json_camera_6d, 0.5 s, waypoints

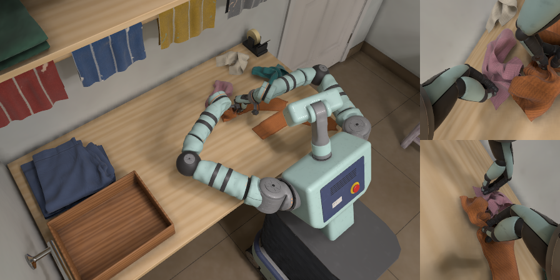R 133 -132 1586, -4 55 83, -83 -48 28, 0, tips 19 44 101, 20 56 108, 4 32 99. L 18 -133 1580, -2 54 84, 30 80 -51, 0, tips 12 -42 102, 19 -45 105, 3 -45 105. Base. Camera 2052, 2 -56 -83
{"right": {"position": [0.133, -0.132, 1.586], "rotation": [-0.552, 0.683, -0.479, -0.833, -0.478, 0.278], "gripper": 0.000, "thumb": [0.019, 0.044, 0.101], "index": [0.020, 0.056, 0.108], "middle": [0.004, 0.032, 0.099]}, "left": {"position": [0.018, -0.133, 1.580], "rotation": [0.953, -0.244, 0.181, 0.304, 0.803, -0.513], "gripper": 0.000, "thumb": [0.012, -0.042, 0.102], "index": [0.019, -0.045, 0.105], "middle": [0.003, -0.045, 0.105]}, "base": [0.000, 0.000, 0.000]}

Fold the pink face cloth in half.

{"right": {"position": [0.134, -0.128, 1.594], "rotation": [-0.552, 0.686, -0.474, -0.834, -0.468, 0.294], "gripper": 0.000, "thumb": [0.018, 0.067, 0.086], "index": [0.014, 0.018, 0.092], "middle": [0.004, 0.031, 0.099]}, "left": {"position": [0.014, -0.144, 1.582], "rotation": [0.908, -0.340, 0.245, 0.419, 0.752, -0.509], "gripper": 0.050, "thumb": [0.013, -0.008, 0.104], "index": [0.018, -0.070, 0.105], "middle": [0.003, -0.071, 0.105]}, "base": [0.000, 0.000, 0.001]}
